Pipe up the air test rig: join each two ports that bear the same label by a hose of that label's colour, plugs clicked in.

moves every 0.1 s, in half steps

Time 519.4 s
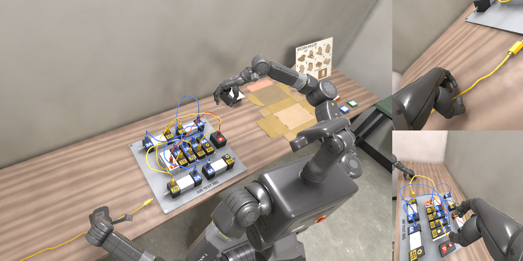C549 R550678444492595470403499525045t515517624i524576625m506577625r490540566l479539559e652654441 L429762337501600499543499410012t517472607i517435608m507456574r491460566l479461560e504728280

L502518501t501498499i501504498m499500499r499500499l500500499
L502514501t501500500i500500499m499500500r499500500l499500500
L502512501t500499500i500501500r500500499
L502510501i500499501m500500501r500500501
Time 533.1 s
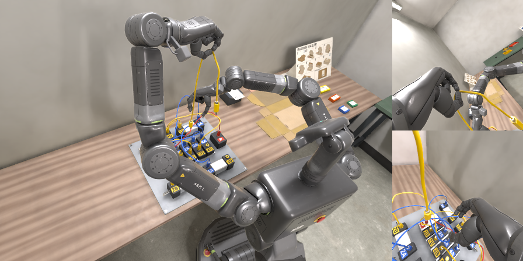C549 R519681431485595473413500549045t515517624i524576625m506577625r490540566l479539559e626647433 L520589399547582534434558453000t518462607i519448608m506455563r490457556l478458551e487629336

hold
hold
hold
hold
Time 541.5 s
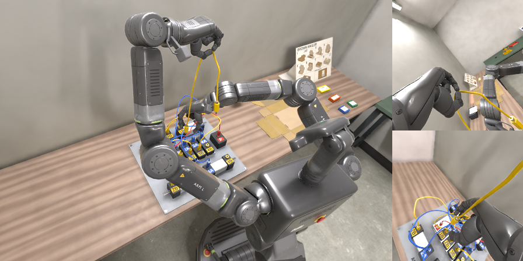C549 R509680406490597479413502549042t515519624i524575625m506576625r490540566l479539560e614638421 L520589399547582534434558453000t518462607i519448608m506455563r490457556l478458551e487629336

hold
R499498502497500501500t500502500i500498500m500498500
R494500506t500504500i500496500m500496500
R494500504497500501500t500504500i500496500m500496500
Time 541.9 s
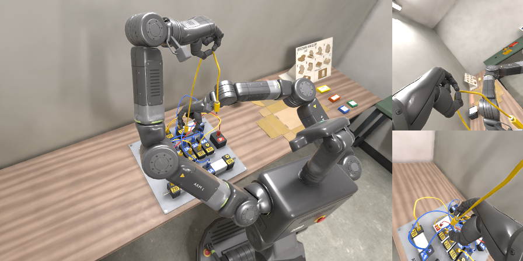C549 R508680407490597478413502549038t515520624i524573625m506574625r490540566l479539560e613639421 L520589399547582534433558453000t518462607i519448608m506455563r490457556l478458551e487629336

R500500500t500504500i500496500m500496500
Rt500503500i500496500m500496500
Rt500503500i500496500m500496500
Rt500503500i500496500m500496500
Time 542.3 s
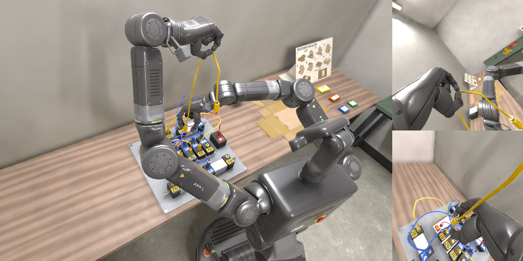C549 R508680407490597477413502549029t515525624i524568625m506568625r490540566l479539560e613639421 L520589399547582534434558453000t518462607i519448608m506455563r490457556l478458551e487629336

Rt500503500i500496500m500496500
Rt500503500i500496500m500496500
Rt500504500i500496500m500496500
Ri500495500m500496500
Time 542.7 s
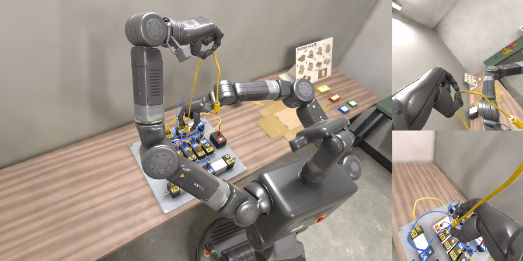C549 R508680407490597477413502549020t515528624i524563625m506563625r490540566l479539560e613639421 L520589399547582534434558453000t518462607i519448608m506455563r490457556l478458551e487629336

Rt500504500i500495500m500496500
Rt500504500i500495500m500496500
Rt500504500i500495500m500496500
Rt500499500i499500500m500496500
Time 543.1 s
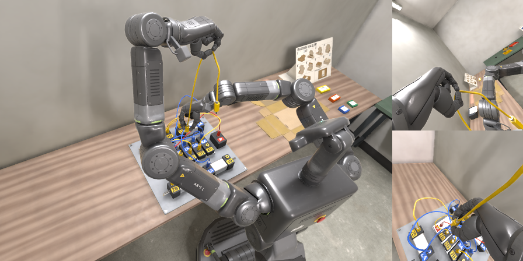C549 R508680407490597477413502549012t515532624i524558626m506559625r490540566l479539560e613639421 L520589399547582534434558453000t518462607i519448608m506455563r490457556l478458551e487629336

Rm500495500
Rt500502500i500498500m501500500
Rt501511497i500494498m500498498r500500499l500500499
Rt501516495i499491497m500497497r500500497l501500497
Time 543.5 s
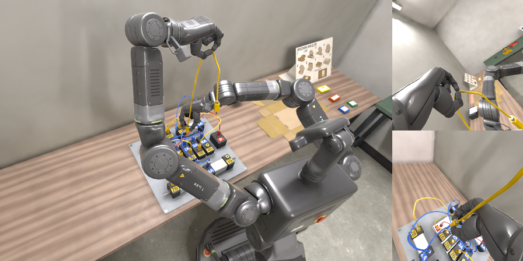C549 R508680407490597477413502549010t515532624i524558626m506557625r490540566l478539560e613639421 L520589399547582534434558453000t518462607i519448608m506455563r490457556l478458551e487629336

Rt501516495m499494497
Rt502516495i498491497r500500497l501501497
Rm500493497r500500497l501500497
R506498500t503516495i498490496r500500497l500500498 L504498499
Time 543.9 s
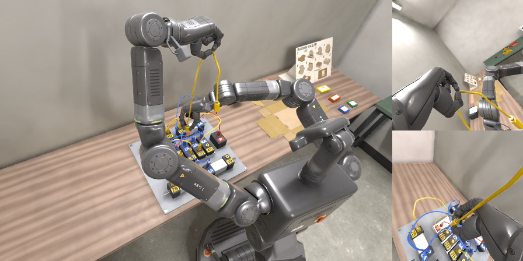C549 R508680407490597477413502549008t514534624i524558626m506556625r490540562l479540556e613639421 L520589399547582534434558453000t518462607i519448608m506455563r490457556l478458551e487629336

R521500505501496503500i498489496m500493497r500500497l500500498e518494508 L516504501497496501500
R542504513501492503500t503517494r500500497l500500498 L532510507496492505500
R566508523502490505500l500501498 L550514513494486506500
R583512529504488506500r500501498l500501498 L562518517491484507500
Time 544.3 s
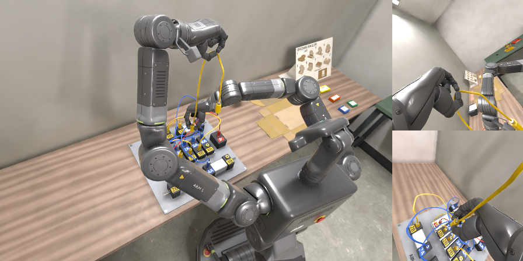C549 R515682410489597478411500545008t515534624i525557626m507556625r490540559l479540553e621639426 L524591401543584534435555447000t518462607i519448608m506455563r490457556l478458551e487629334

R593516532504486506500 L567524521491482507500
R591518532504484506500e588518539 L567528519491482507500
R587526530505484504500t503518494i497488496r499501499l500501499e588522533 L562536517489480507500
R581536528503486503500m499492496e587532530 L554546515489480507500
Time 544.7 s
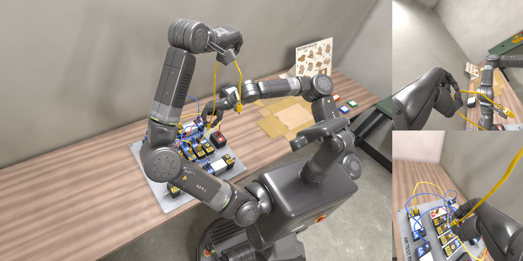C549 R534686417487597480407494535008t515534624i525557626m507556625r490541557l478541552e641643435 L538598406534588532440547435000t518462607i519448608m506455563r490457556l478458551e488627332

R571554522503488503500t503519493i496488495r500501499l500501499e571542527 L543562511491480507500
R557566520503490503500r500501499e556544522 L532576507491482507500
R538580511t504520493e538544518 L513590500491482507500
R523586508500496500500i498487495r500501499e521540514 L497596497491482507500
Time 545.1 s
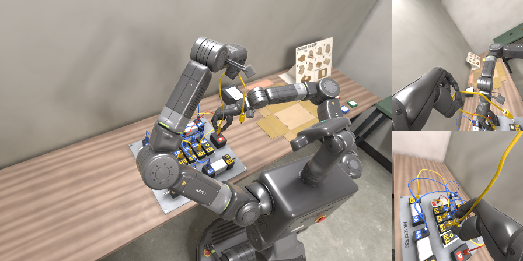C549 R546700422486597481405492529008t515534624i523558626m506555624r490542556l478542551e653652440 L543614408525592530448539424000t518462607i519448608m506455563r490457556l478458551e485629327

R511592504500498500500t503521492 L486600491491482507500
R504588501 L480598491489482507500
R500584506 L474594495489482507500e477536475
R495578513 L474586502491484507500e480534485
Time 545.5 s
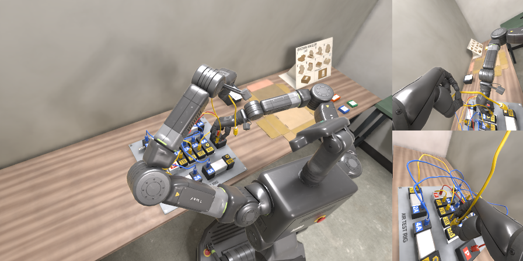C549 R547719423486597481404492528007t515534624i525557626m506555624r490543556l478542551e653661443 L538635406517595526457531415000t518462607i519448608m506455563r490457556l478458551e480637320

R490560524i496486494 L471568515493486508500e487524495
R484546533 L468552525494488506500
R482528538 L468534531494488506500
R482518538t502522492i497487495m499491496 L470524532494490504500
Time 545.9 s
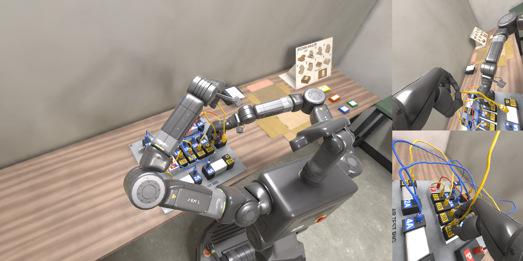C549 R543730429486597480404492528007t515534624i524558626m506555624r490543556l478542551e649668444 L531648411510597522464525410000t518462607i519448608m506455563r490457556l478458551e478641320

R483514536 L472520531494490504500
R485516531 L474522525496492505500
R492520518 L482526515497494503500
R497522508 L490524505497494503500
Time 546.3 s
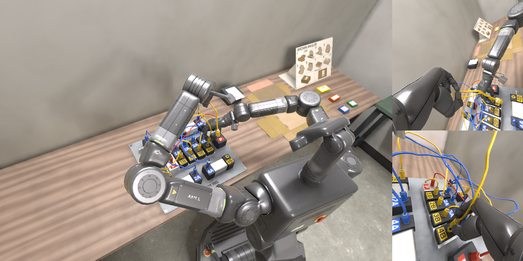C549 R539734435486597480404492528007t515534624i524558626m505555625r490543556l478542551e646672444 L525653416507598519469520407000t518462607i519448608m506455563r490457556l478458551e478641322

R501514503 L499514497
L503502497
hold
hold
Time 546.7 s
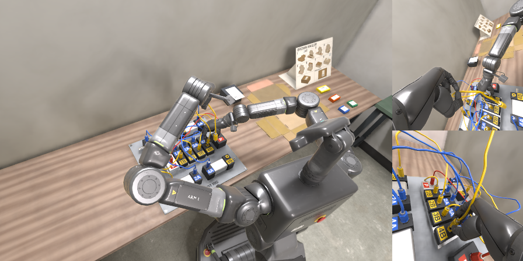C549 R539736436486597481404492528007t515534624i524558626m505555625r490543556l478542551e646674444 L524655416506598518470519406000t518462607i519448608m506455563r490457556l478458551e478641322

hold
L503498499
hold
hold
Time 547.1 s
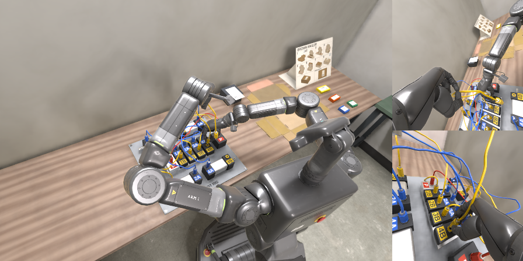C549 R539736436486597481404492528007t515534624i524558626m505555625r490543556l478542551e646674444 L524655416506598518470519407000t518462607i519448608m506455563r490457556l478458551e478641322

hold
R502498501502500501500e498492499
R503500499504500499500
R503502497506500500500
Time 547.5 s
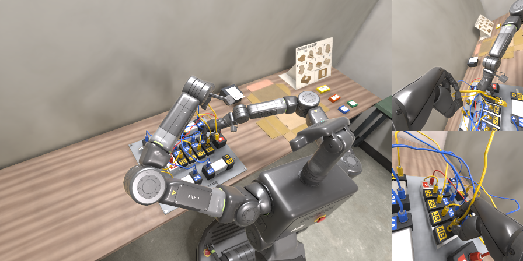C549 R539736436486597482404491527007t515534624i524558626m505555625r490543556l478542551e646673444 L524655416506598518470519407000t518462607i519448608m506455563r490457556l478458551e478641322

R503502497504500499500
R503504497504500499500
R503506497
R503510497503500499500
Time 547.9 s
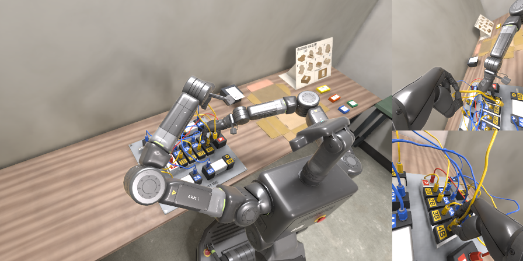C549 R540738436486598485404491527007t515534624i524558626m505555625r490543556l478542551e645672444 L524655416506598518470519407000t518462607i519448608m506455563r490457556l478458551e478641322

R503512499
R503508499
hold
hold
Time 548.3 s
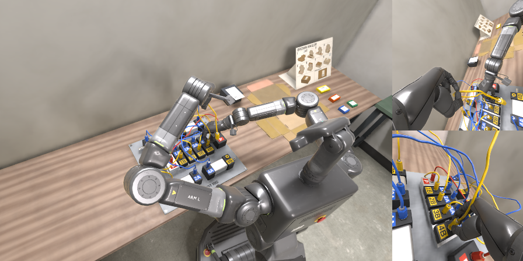C549 R540739436487598486404491527007t515534624i524558626m505555625r490543556l478542551e645673444 L524655416506598518470519407000t518462607i519448608m506455563r490457556l478458551e478641322

hold
R504508499
R504514499
R507520498
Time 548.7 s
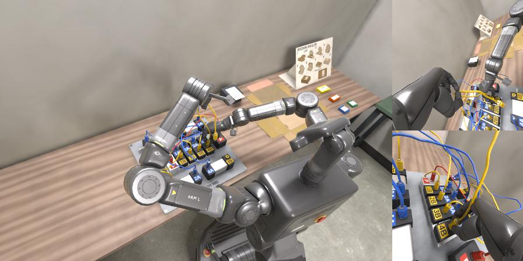C549 R540740436487598486404491527007t515534624i524558626m505555625r490543556l478542551e645674444 L524655416506598518470519407000t518462607i519448608m506455563r490457556l478458551e478641322

R504520499
R506524500
R506528500
R504524499
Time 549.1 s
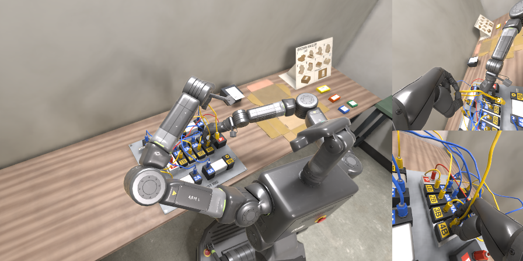C549 R540742436486598486404490527007t515535624i524558626m505555624r490543556l478542551e645675444 L524655416505598518470519407000t518462607i519448608m506455563r490457556l478458551e478641322

hold
hold
hold
hold
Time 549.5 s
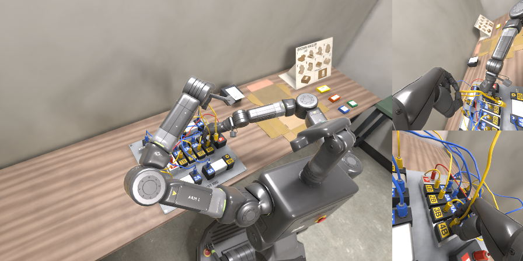C549 R540742436486598486404490527006t515535624i524558626m505555624r490543556l478542551e645676444 L524655416505598518470519407000t518462607i519448608m506455563r490457556l478458551e478641322

L501498504
L500498506
hold
hold
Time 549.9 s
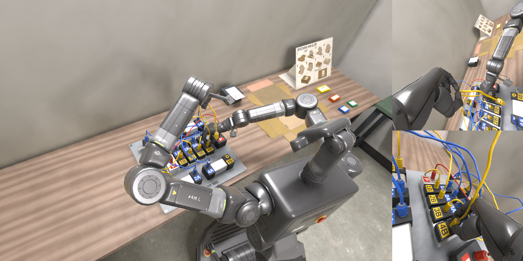C549 R540742436486598486404490527006t515535624i524558626m505555624r490543556l478542551e645676444 L524655416506598518470519407000t518462607i519448608m506455563r490457556l478458551e478641322

hold
hold
hold
hold
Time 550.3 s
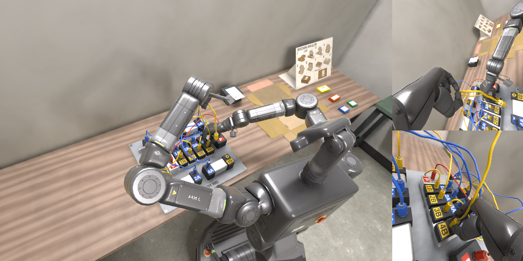C549 R540742436486598486404490527006t515535624i524558626m505555624r490543556l478542551e645676444 L524655416506598518470519407000t518462607i519448608m506455563r490457556l478458551e478641322

R504512499
R503506499
R501500498
R501494498e498490499
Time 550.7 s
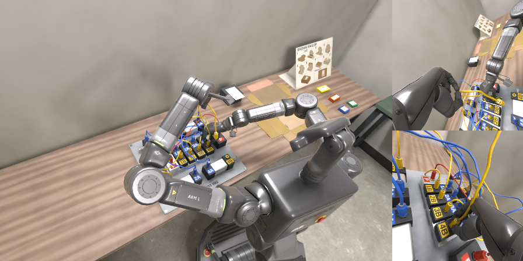C549 R540742436487598486404491527007t515535624i524558626m505555625r490543556l478542551e645675444 L524655416506598518470519407000t518462607i519448608m506455563r490457556l478458551e478641322

Re498490499 L504498499
hold
hold
hold
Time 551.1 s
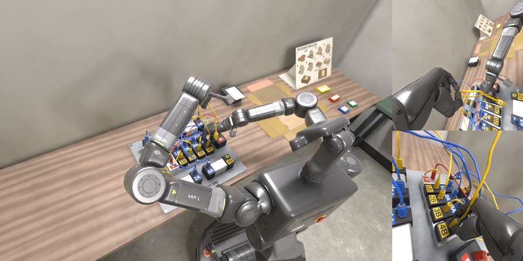C549 R540742436487598486404491527007t515535624i524558626m505555625r490543556l478542551e645674444 L524655417506598518470519407000t518462607i519448608m506455563r490457556l478458551e478641322

hold
hold
hold
hold
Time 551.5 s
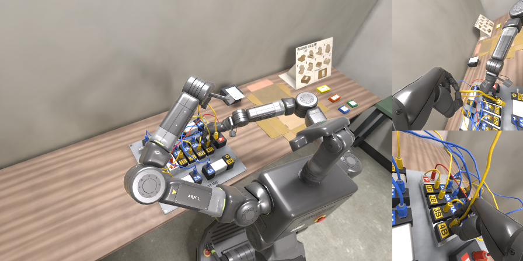C549 R540742436487598486404491527007t515535624i524558626m505555625r490543556l478542551e645674444 L524655417506598518470519407000t518462607i519448608m506455563r490457556l478458551e478641322

hold
hold
hold
hold
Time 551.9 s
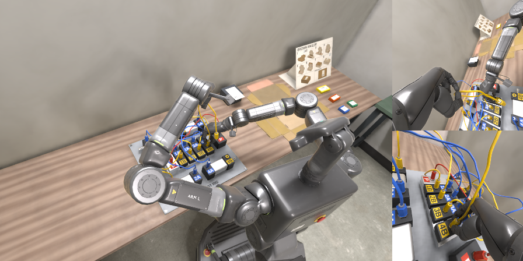C549 R540742436487598486404491527007t515535624i524558626m505555625r490543556l478542551e645674444 L524655417506598518470519407000t518462607i519448608m506455563r490457556l478458551e478641322

hold
hold
hold
hold
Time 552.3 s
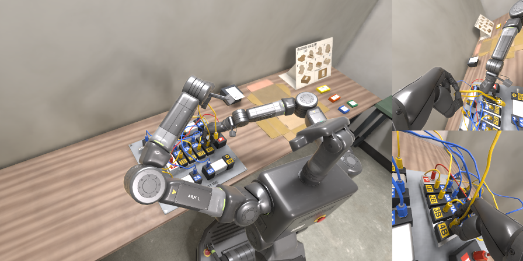C549 R540742436487598486404491527007t515535624i524558626m505555625r490543556l478542551e645674444 L524655417506598518470519407000t518462607i519448608m506455563r490457556l478458551e478641322

hold
hold
hold
hold
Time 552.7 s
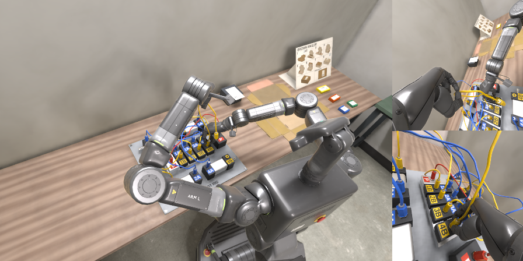C549 R540742436487598486404491527007t515535624i524558626m505555625r490543556l478542551e645674444 L524655417506598518470519407000t518462607i519448608m506455563r490457556l478458551e478641322

R502496501
R502498501t502515495i498492497m500497497r500499502l500499501
Rt501501499i500503499m501507500r500498507l501498505
Rt500491501i501510500m501513501r500498506l500499506
Rt500489500i500511499m501514501l501499507
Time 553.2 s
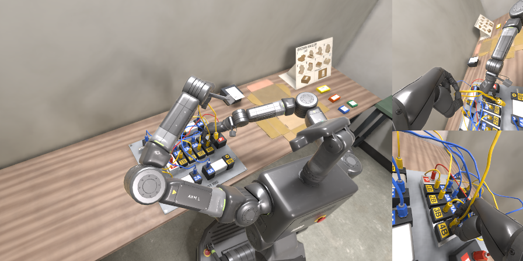C549 R540742436487598486404491527014t515532624i524562625m506561625r490541561l478540555e644674444 L524655416506598518470519407000t518462607i519448608m506455563r490457556l478458551e478641322

R504496501t500490501i500509500m501512501r500500502
R507480509t500496500i499503500m501508500r500500502
R511460518r500500502
R517444525t500501500i500499500r500500502
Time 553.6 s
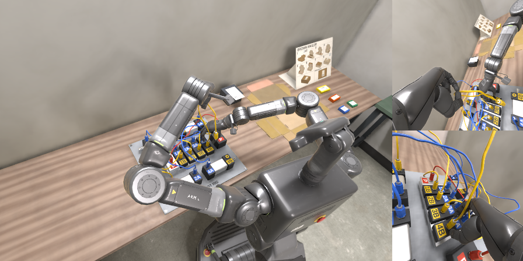C549 R540738438487598486404491527032t515524624i523570625m507572625r490540564l479539559e646672444 L524655416506598518470519406000t518462607i519448608m506455563r490457556l478458551e478641322

R526432522m499501500r500500502
R543422504m499500500e546452497
R560416487m499499501
R567414477498504499500m500498500
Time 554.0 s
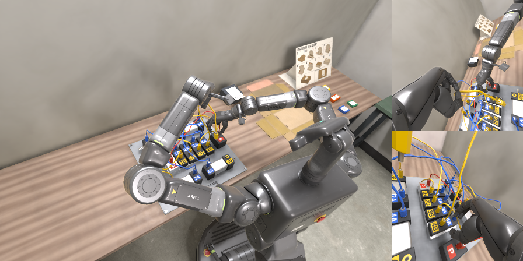C549 R548723439487598486404491527032t515524625i524569625m506573625r490540566l479539559e656663443 L524655417506598518470519407000t518462607i519448608m506455563r490457556l478458551e478641322

R566414474495508496500m500497500
R551424475490516492500
R533436478485524488500e517446483
R520448479484530486500e500446483
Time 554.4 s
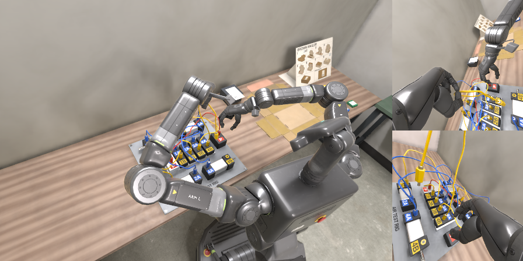C549 R559707435489598482408497538030t515524625i524569625m506570625r490540566l479539559e665653440 L524655416506598518470519407000t518462607i519448608m506455563r490457556l478458551e478641322

R513456481484532484500
R510458482484530486500
R509458480484530486500
R494462468484528486500
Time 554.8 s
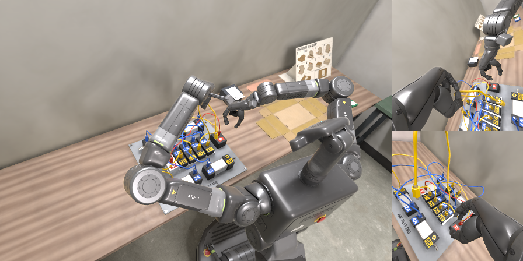C549 R561698431495596472419512557030t515524625i524569625m506570625r490540566l479539559e663644437 L524655416506598518470519407000t518462607i519448608m506455563r490457556l478458551e478641322

R474470453487524489500
R451482441492516493500e432462483
R439494437e426468483
R448500448
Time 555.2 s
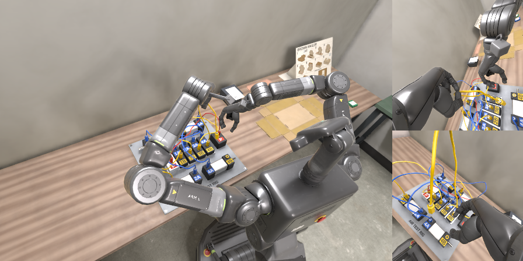C549 R552694419497594466428521566030t515524625i524569625m506570625r490540566l479539559e650637433 L524655416505598518470519407000t518462607i519448608m506455563r490457556l478458551e478641322

R468500465
R487500483
hold
hold
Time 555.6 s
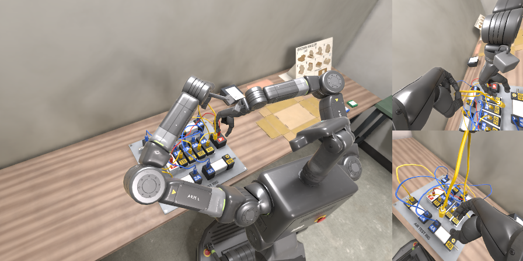C549 R548694414497594467428521566030t515524625i524569625m506570625r490540566l479539559e645636432 L524655416506598518470519407000t518462607i519448608m506455563r490457556l478458551e478641322

hold
hold
hold
hold
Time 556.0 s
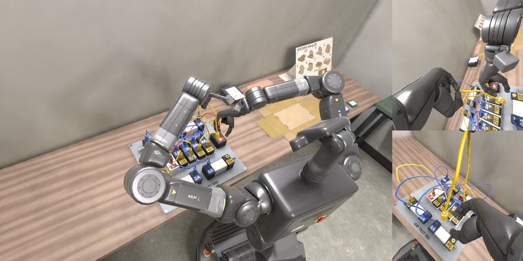C549 R548694414496594467428521566030t515524625i524569625m506570625r490540566l479539559e645636432 L524655416506598518470519407000t518462607i519448608m506455563r490457556l478458551e478641322

hold
hold
hold
hold
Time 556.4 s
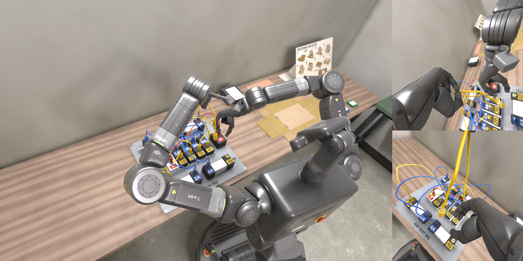C549 R548694414496594466428521566030t515524625i524569625m506570625r490540566l479539559e645636432 L524655416506598518470519407000t518462607i519448608m506455563r490457556l478458551e478641322

hold
hold
hold
R491492490502500501500t500499500i500501500m500501500
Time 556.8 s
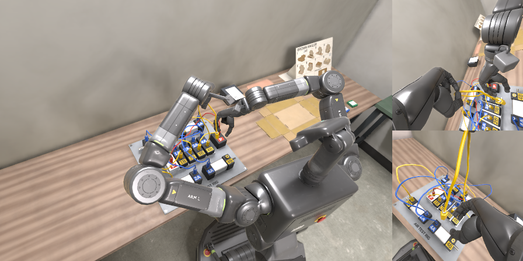C549 R548694414496594466428521566030t515524625i524569625m506570625r490540566l479539559e645636432 L524655416506598518470519407000t518462607i519448608m506455563r490457556l478458551e478641322

R479486480504500501500
R472482471506500502500
R469482468506500502500
R474484472506500502500
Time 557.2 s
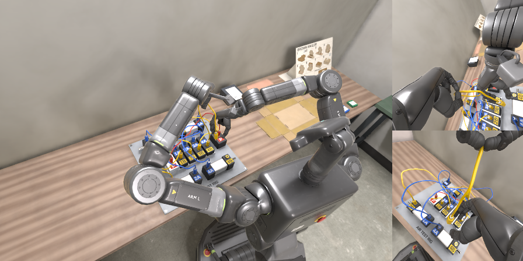C549 R542692409495595470427518566032t515523625i524570625m506571625r490540566l479539559e639633429 L524655416506598518470519407000t518462607i519448608m506455563r490457556l478458551e478641322

R481488481
Re489490490
R501496496
R503498499502500501500
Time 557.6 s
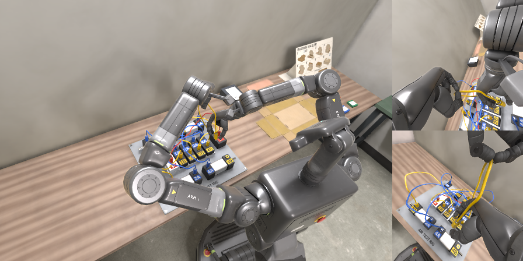C549 R539690407495596471427517567032t515523625i524570625m506571625r490540566l479539559e636631427 L524655416506598518470519407000t518462607i519448608m506455563r490457556l478458551e478641322

hold
hold
hold
hold
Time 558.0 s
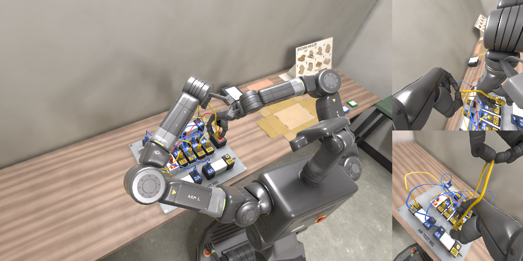C549 R539690407495596472427516567032t515523625i524570625m506571625r490540566l479539559e636631427 L524655416506598518470519407000t518462607i519448608m506455563r490457556l478458551e478641322

hold
R506502502499500504500t500505500i500496500m500496500
R508504503t500506500i500495500m500495500
R508504501i500495500m500495500
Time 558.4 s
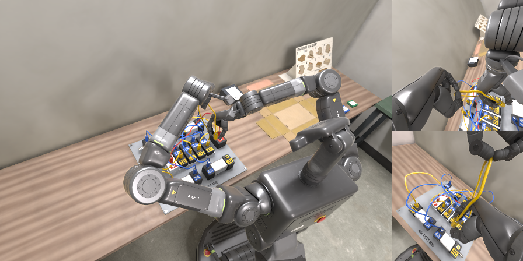C549 R540691407494596471427515567025t515527625i524567625m506567625r490540566l479539559e637631428 L524655416506598518470519407000t518462607i519448608m506455563r490457556l478458551e478641322

R504500499t500505500i500495500m500495500
Rt500504500i500495500m500495500
Rt500504500i500495500m500495500
Rt500505500i500495500m500495500
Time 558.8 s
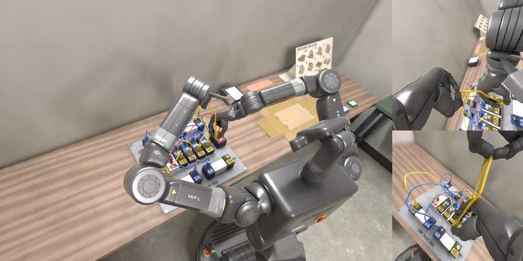C549 R540691407494596471427515567014t515532625i524561625m506562625r490540566l479539559e637631428 L524655416506598518470519407000t518462607i519448608m506455563r490457556l478458551e478641322

Rt500501500i500495500m500499500
Ri500495500
Rt500504499i500499500m500498499
Rt501513496i499497498m500494497r500500499l500500499
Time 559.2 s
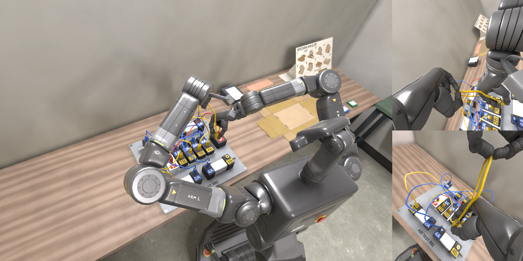C549 R540691407494596471427515567012t515532625i524557626m506561626r490540566l479539559e637631428 L524655416506598518470519407000t518462607i519448608m506455563r490457556l478458551e478641322

Rt502521493i498493497m499490496r500500497l500500497
Rt502524491i498490496m499487495
Ri498490496r500500497l501500497
Rt501521492m500487494r500500497
